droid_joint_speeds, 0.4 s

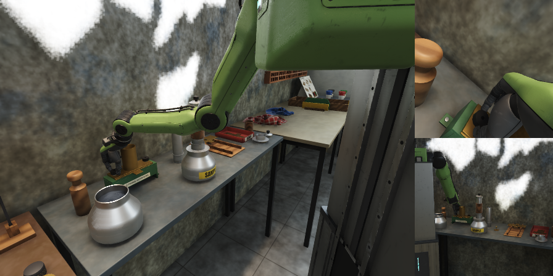R joints 20 18 66 -53 26, 582 -363 100, -2 -3 -100, 89 -46 0, 15, tips 15 26 124, 16 67 125, 6 45 63, -10 43 56. Torso joints 909. Base. Camera 179 321 480, 7 -94 -34, -100 -7 -2

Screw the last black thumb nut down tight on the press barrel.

[0.00, 0.00, 0.00, 0.00, 0.00, 0.76, 0.001, -0.014, 0.000, -0.001, 0.010, 0.001, 0.000, -0.004, 0.023, 0.000, -0.005, 0.019, 0.000, 0.000, 0.000, 0.000]
